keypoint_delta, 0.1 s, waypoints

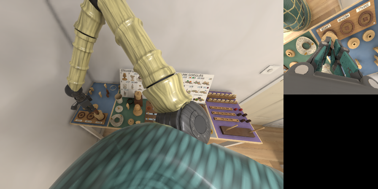R -398 657 362, 1 100 1, -66 0 75, 11. Base. Camera 848, 0 79 61, 100 0 0

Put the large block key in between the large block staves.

R501514500496500503502500496 B500500500
